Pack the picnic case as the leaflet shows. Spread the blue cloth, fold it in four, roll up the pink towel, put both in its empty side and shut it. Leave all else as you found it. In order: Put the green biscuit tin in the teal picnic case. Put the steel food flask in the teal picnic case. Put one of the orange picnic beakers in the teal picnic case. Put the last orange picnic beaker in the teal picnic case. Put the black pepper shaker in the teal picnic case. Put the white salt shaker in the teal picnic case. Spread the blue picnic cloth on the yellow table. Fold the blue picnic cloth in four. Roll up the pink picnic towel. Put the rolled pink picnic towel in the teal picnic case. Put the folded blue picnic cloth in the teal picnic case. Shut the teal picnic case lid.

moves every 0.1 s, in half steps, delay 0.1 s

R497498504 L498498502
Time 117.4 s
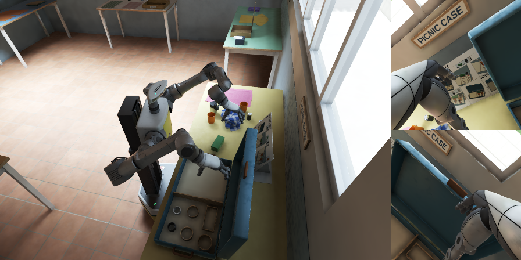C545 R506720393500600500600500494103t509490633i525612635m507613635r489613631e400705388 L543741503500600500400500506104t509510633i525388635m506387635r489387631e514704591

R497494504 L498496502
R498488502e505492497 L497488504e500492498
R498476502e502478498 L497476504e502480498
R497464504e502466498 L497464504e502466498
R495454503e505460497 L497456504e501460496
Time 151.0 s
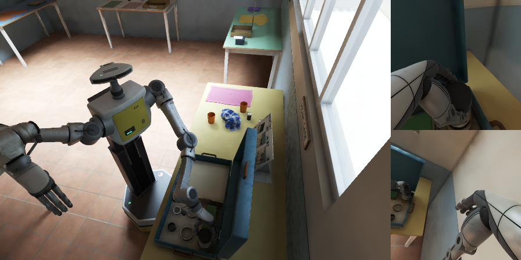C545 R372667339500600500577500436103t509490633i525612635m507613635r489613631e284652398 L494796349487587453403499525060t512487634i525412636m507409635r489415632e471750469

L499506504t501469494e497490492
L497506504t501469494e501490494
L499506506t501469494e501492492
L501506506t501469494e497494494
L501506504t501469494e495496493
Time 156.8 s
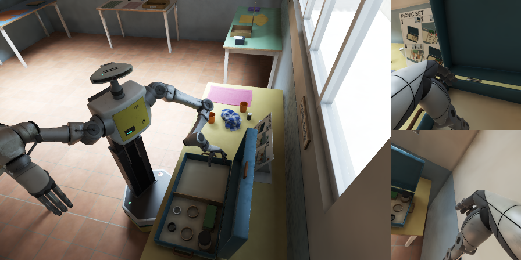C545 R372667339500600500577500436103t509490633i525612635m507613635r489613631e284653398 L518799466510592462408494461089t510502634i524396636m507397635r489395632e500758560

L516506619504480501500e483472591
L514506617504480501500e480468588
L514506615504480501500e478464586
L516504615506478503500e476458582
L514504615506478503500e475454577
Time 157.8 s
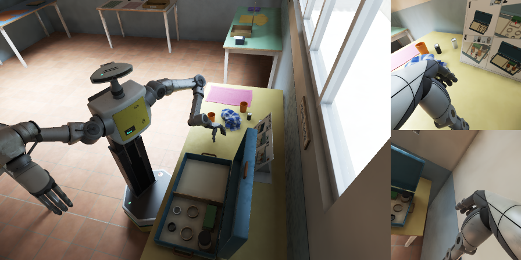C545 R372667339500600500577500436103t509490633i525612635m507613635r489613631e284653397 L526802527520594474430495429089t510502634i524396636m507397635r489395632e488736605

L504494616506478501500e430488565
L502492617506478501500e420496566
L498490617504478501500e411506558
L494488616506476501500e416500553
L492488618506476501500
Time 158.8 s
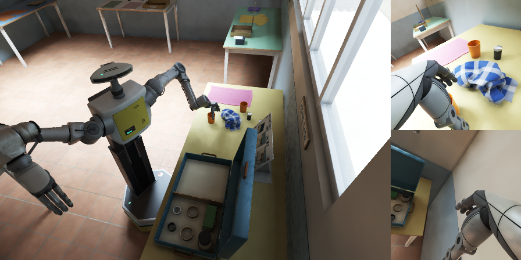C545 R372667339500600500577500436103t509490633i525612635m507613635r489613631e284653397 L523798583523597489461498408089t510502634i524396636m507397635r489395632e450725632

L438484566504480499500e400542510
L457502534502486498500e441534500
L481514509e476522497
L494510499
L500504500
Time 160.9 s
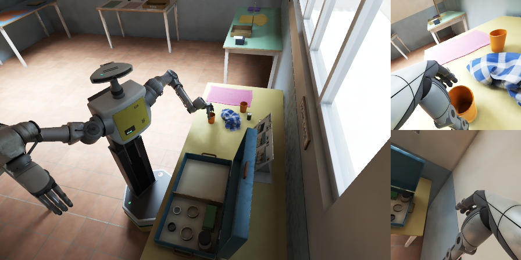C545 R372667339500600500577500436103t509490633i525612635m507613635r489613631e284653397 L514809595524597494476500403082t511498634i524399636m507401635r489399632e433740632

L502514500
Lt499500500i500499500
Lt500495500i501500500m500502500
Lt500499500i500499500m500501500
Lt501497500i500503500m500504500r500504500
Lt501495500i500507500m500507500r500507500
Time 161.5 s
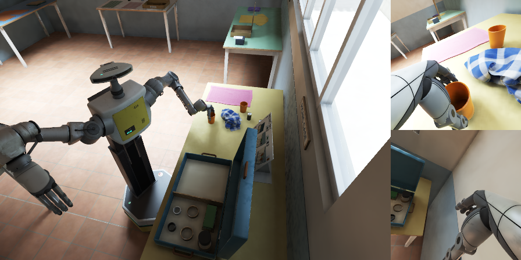C545 R372667339500600500577500436103t509490633i525612635m507613635r489613631e284653397 L514813595524597494476500403075t511493634i525401636m507404635r489402632e433742631

Lt501491500i500510500m500510500r500510500
Lt501491500i500509500m500505500r500510500
Lt500501500i500504500m500501500r500505500
Lt500497500i500498500m500502500
Lt500492499i500499499m500504499
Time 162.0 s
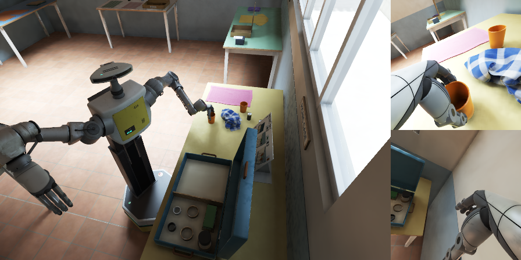C545 R372667339500600500577500436103t509490633i525612635m507613635r489613631e284653397 L514813595524597494476500403062t512489634i525411636m507411636r489414632e433742631

L500496500t500488499i500502499
L500484500t500490499
L499470496500502500500t500489499i500505500m500509499r500502500
L497466467500510500500t500489499r500503500e514486504
L497470433500518500500t500489499e531498496
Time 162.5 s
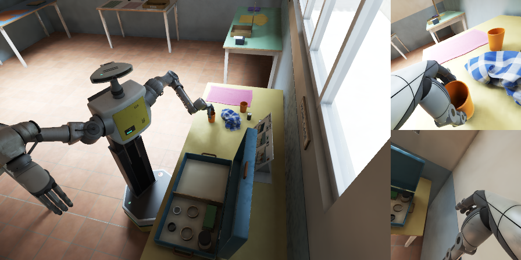C545 R372667339500600500577500436103t509490633i525612635m507613635r489613631e284653397 L514809594524597494475500403059t513486634i525411635m507410636r489415632e434741631

L503482406500522500500t500489499e549516483
L511494392500524500500t500489499e563530470
L518500385498528500500t500488499e568538461
L520502386498528500500t500488499e569540455
L522498386498528500500t500488499e569538451
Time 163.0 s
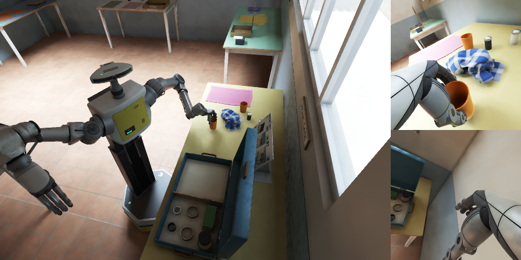C545 R372667339500600500577500436103t509490633i525612635m507613635r489613631e284653397 L516806571523597490457501410059t513486634i525411635m507411636r489417632e446746626

L524492388498530502500t500488499e570534447
L526486388498532502500t500488499e570528447
L525482390498534500500t500488499e568522445
L525476390498534500500t500488499e566518445
L523472392498536502500t500488499e563514442
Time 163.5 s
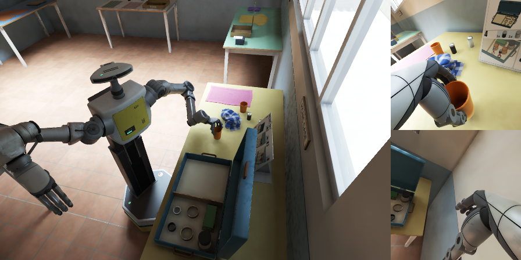C545 R372667339500600500577500436103t509490633i525612635m507613635r489613631e284653397 L524803538519597483432501427059t513486634i525411635m507411636r489417632e465754612

L519468392498536502500t500488499e561512440
L515464391498534500500t500488499e559510436
L509462390498534500500t500488499e558508433
L503460391498534500500t500488499e554508431
L495464390498532502500t500488499e551510426
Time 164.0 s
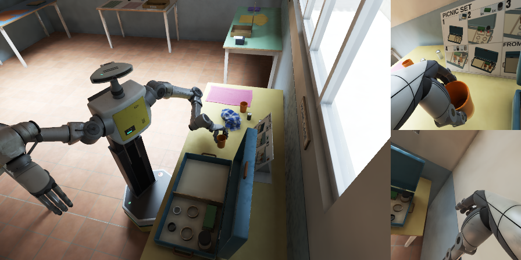C545 R372667339500600500577500436103t509490633i525612635m507613635r489613631e284653397 L528795510513597479413501451059t513486634i525411635m507411636r489417632e481758596

L489468389498532502500t500488499e547512422
L483476391498530500500t499488499e540514417
L477484390498528500500t499488499e532518414
L469492391498526500500t499488499e525520409
L465498390498524502500t499488499e521520406
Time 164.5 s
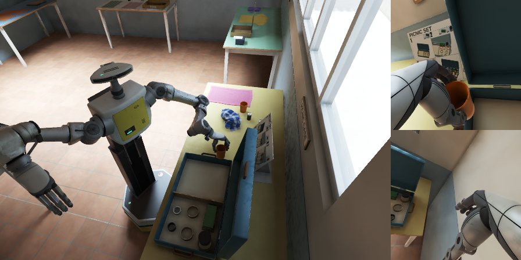C545 R372667339500600500577500436103t509490633i525612635m507613635r489613631e284653397 L524789480507597476403500475059t513486634i525411635m507411636r489417632e493761575

L463502392498520502500t499488499e515520405
L460504393498518500500t499488499e510518402
L458504393498518500500t499488499e504516402
L456504395498516500500t499488499e500512401
L456504395498514500500t499488499e498508401
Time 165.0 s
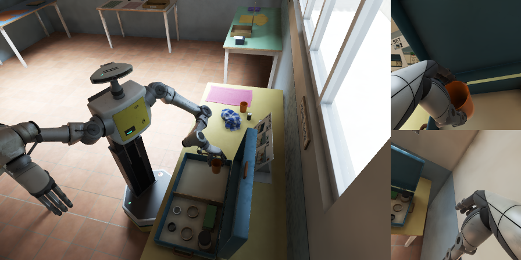C545 R372667339500600500577500436103t509490633i525612635m507613635r489613631e284653398 L514790452502597475400500492059t513486634i525411635m507411636r489417632e497766550

L454502395498514500500t499488499e492506398
L452500396500512502500t499488499e488502399
L452500398500512502500t499488499e484498401
L452500398498510500500t499488499e481494402
L450500398498510500500t499488499e477492404
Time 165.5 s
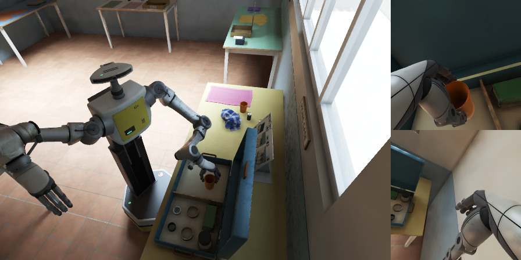C545 R372667339500600500577500436103t509490633i525612635m507613635r489613631e284653398 L503791426499597476400500503059t513486634i525411635m507411636r489417632e494767524

L447500400498510500500t499488499e473490405
L445500399498510500500t499488499e469486407
L445500399498510500500t499488499e464482408
L445500399498510500500t499488499e460478410
L445504401498510500500t499488499e454478413
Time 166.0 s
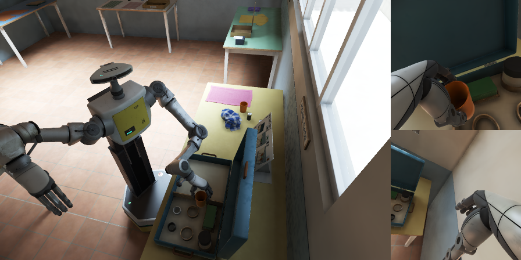C545 R372667339500600500577500436103t509490633i525612635m507613635r489613631e284653398 L490792399497597476401500512059t513486634i525411635m507411636r489417632e487764499

L445506401498510502500t499488499e449474414
L445510403498510502500t499488499e445472418
L445514405498510500500t499488499e441470419
L448522412498508500500t499488499e440468425
L454530423498508500500t499488499e453458435
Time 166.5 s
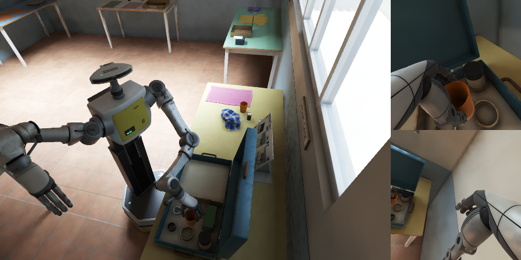C545 R372667339500600500577500436103t509490633i525612635m507613635r489613631e284653398 L474795370495597476402500521059t513486634i525411635m507411636r489417632e474757477

L472532452t499488499e474462456
L488530482t499488499e493474479
L500520500498502502500t499488499e503490494
Lt499488499
Lt499488499
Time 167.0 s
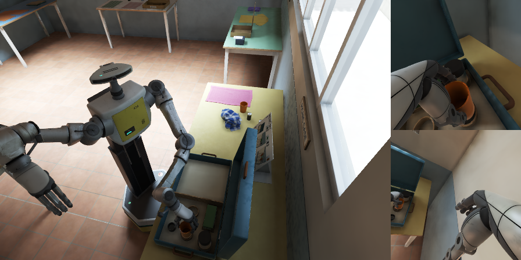C545 R372667339500600500577500436103t509490633i525612635m507613635r489613631e284653398 L469802361494597476403500525059t513486634i525411635m507411636r489417632e468749467

Lt498488499
Lt498488499
Lt498488499
Lt498488499
L501496506t498488499
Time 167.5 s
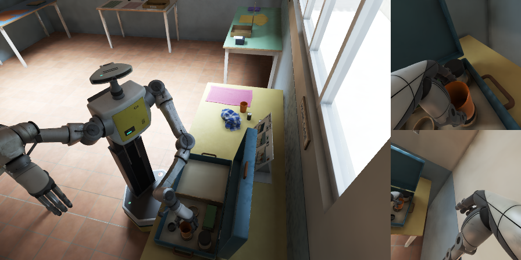C545 R372667339500600500577500436103t509490633i525612635m507613635r489613631e284653398 L469802361493597476403500525059t513486634i525412635m507411636r489417632e469750467

Lt498488499
Lt498488499
Lt498488498
Lt498488498
L497498506500500498500t498488499
L495502507501500496500t498488499e497494494
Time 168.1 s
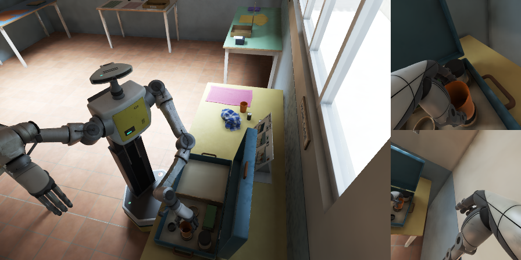C545 R372667339500600500577500436103t509490633i525612635m507613635r489613631e284653398 L469802361493597476403500525059t513486634i525412635m507411636r489417632e469750468

L493506507501500496500t498488499e497490492
L497506506t498488499e499488492
L499508504t498488499e499488492
L499508504t498488499e499490490
L499508504500500500500t498488499e499490492
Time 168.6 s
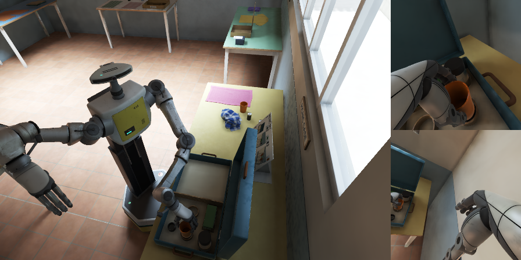C545 R372667339500600500577500436103t509490633i525612635m507613635r489613631e284652398 L468804362496597476403502525059t513486634i525412635m507411636r489417632e470748467

L499508504t498488499e499490492
L500508502t498488499e497490492
L499510504t498488499e497490492
L499508504t498488499e497490492
L501508504t498488499e497490492
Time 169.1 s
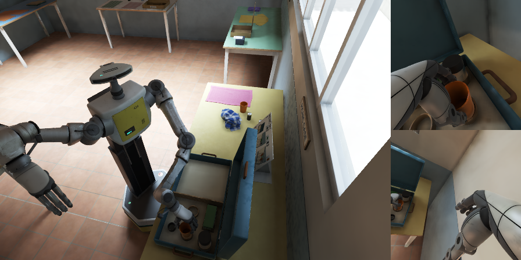C545 R372667339500600500577500436103t509490633i525612635m507613635r489613631e284653398 L468807362496597476403502525059t513486634i525412635m507411636r489417632e470746466

L499508504t498488499e497490490
L500508502t498488499e495490491
L500508502t498488498e495492491
Lt498488498
Lt498488499
